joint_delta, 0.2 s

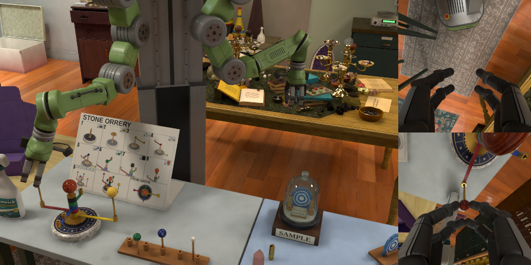R joints 37 -27 51 77 16 -106 -2, 343 -488 166, -1 -37 -93, 100 -3 0, 16, tips 18 -16 146, 18 16 146, -18 7 143, -18 -6 143. L joints 102 -35 53 92 126 141 13, 22 480 195, 0 0 -100, -98 18 0, 40, tips 18 28 147, 18 -28 147, -18 -28 147, -18 28 146. Torso joints 804. Base. Camera 1429 -202 847, -87 18 -46, 20 98 0

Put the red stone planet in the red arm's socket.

R500500499500500501500498 L500500500500500500500499i500499499m500499499r500500500 B500500500
